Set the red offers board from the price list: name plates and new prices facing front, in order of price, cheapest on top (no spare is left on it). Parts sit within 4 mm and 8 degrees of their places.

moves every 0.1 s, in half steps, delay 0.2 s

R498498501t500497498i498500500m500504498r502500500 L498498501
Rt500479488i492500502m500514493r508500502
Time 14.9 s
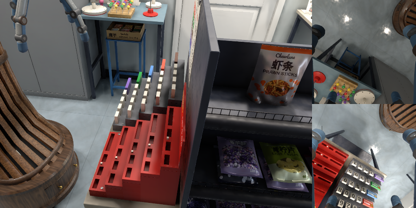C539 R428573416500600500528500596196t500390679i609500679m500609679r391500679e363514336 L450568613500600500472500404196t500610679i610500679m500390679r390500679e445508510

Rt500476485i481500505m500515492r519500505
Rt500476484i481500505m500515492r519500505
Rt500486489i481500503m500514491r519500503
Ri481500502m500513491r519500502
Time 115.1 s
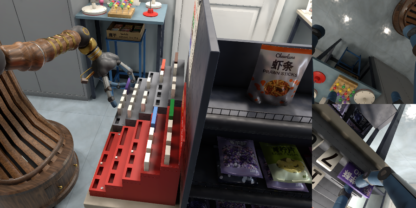C539 R471660473560580494509500600196t500358658i490500660m500640660r462500681e394579382 L450568613500600500472500404196t500610679i610500679m500390679r390500679e445508510

Rr504500500
Rr504500500
Ri499500500r504500500
Rr504500500
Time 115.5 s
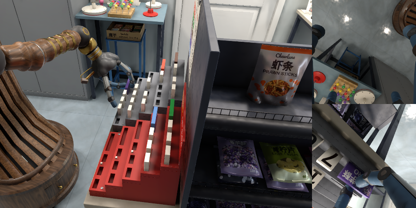C539 R471660473560580494509500600196t500358658i490500660m500640660r467500682e394579382 L450568613500600500472500404196t500610679i610500679m500390679r390500679e445508510

R497490499r504500500
R497478499r504500500
R496464499i498500498r504500500
R493452498
R490438497i497500497r504500500e508470486
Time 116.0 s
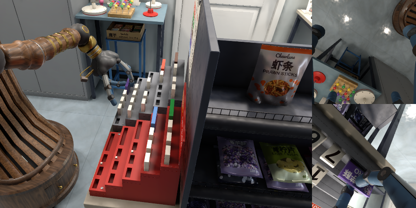C539 R470655473560580494509500600196t500358658i490500661m500640660r468500684e395577381 L450568613500600500472500404196t500610679i610500679m500390679r390500679e445508510

R491428488e508462480
R498436458e494462460
R507452427e476466439
R515464407e465464428
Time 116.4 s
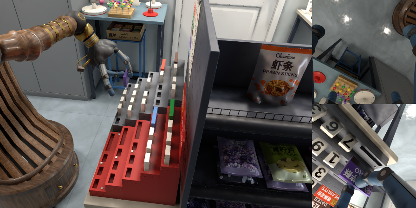C539 R469642469560580494509500600196t500358658i489500660m500640660r469500685e395570375 L450568614500600500472500404196t500610679i610500679m500390679r390500679e445508510

R519472400
R519476400
R519476401
R519478401e455468442
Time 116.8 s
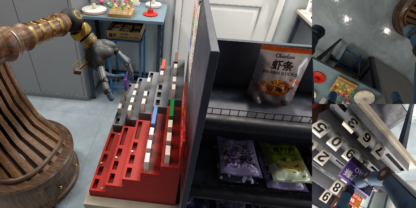C539 R473635448560580494509500600196t500358658i489500660m500640660r469500685e386563360 L450568613500600500472500404196t500610679i610500679m500390679r390500679e445508510

R519478401e454466444
R519476400e454468449
R519476400e455466453
R518476402
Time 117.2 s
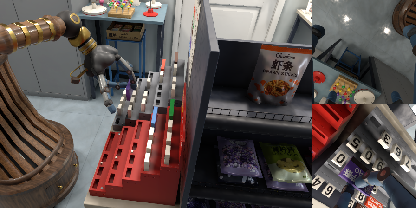C539 R478631427560580494509500600196t500358658i489500660m500640660r469500685e376556347 L450568613500600500472500404196t500610679i610500679m500390679r390500679e445508510

R518476402
R519476401
R520480403e464470471
R519498418
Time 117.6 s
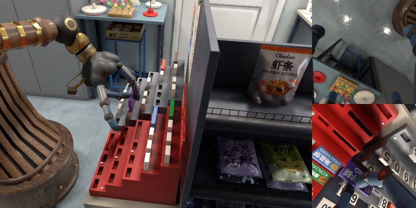C539 R482627408560580494509500600196t500358658i489500660m500640660r469500685e368551340 L450568613500600500472500404196t500610679i610500679m500390679r390500679e445508510

R518520438
R514538467
R509546490
R504538501
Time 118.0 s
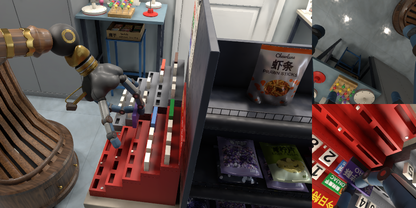C539 R487630391560580495509500600196t500358658i489500660m500640660r469500685e362549336 L450568613500600500472500404196t500610679i610500679m500390679r390500679e445508510

R501524502
R499510503
hold
hold
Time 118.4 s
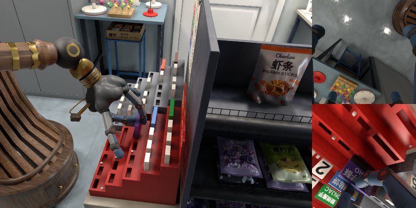C539 R488636391560580494509500600196t500358658i489500660m500640660r469500685e362553337 L450568613500600500472500404196t500610679i610500679m500390679r390500679e445508510

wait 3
R497498503
hold
R499498503
hold
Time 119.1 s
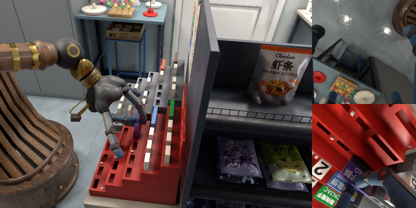C539 R488636391560580494509500600196t500358658i489500660m500640660r469500685e363554337 L450568613500600500472500404196t500610679i610500679m500390679r390500679e445508510

hold
R498496501494500502500
R496494501487500505500
hold
R498498501
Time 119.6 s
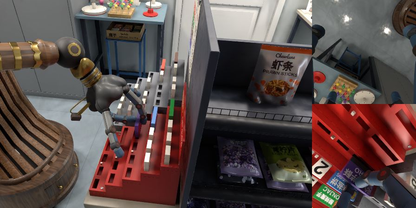C539 R488636391559581491509505599196t500358658i489500660m500640660r469500685e365552338 L450568613500600500472500404196t500610679i610500679m500390679r390500679e445508510

R498504501
R499508503
R499506503e511500507
R498502505
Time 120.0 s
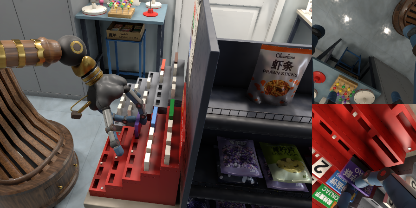C539 R488637392558581490509506599196t500358658i489500660m500640660r469500685e366552339 L450568613500600500472500404196t500610679i610500679m500390679r390500679e445508510

R497502503502500499500
R497506499506500500500
R499508496508500499500
R499508496508500499500
